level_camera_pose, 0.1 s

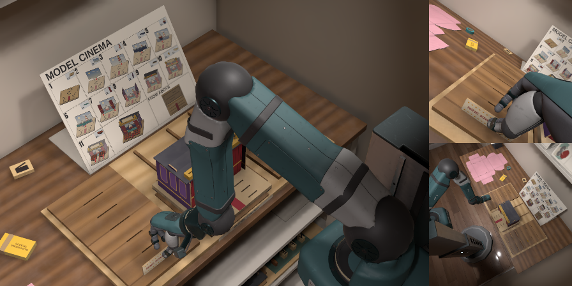R -126 1306 895, -18 98 -8, -70 -7 71, 5, tips 15 32 124, 15 62 126, 6 43 74. Base. Camera 1380, 0 73 69, 100 0 0
R469827474482598492430493571005t500500500i500500500m500500500 B500500500

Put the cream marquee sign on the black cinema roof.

R469830474482598492430493571000t501504500i501495500m500501500
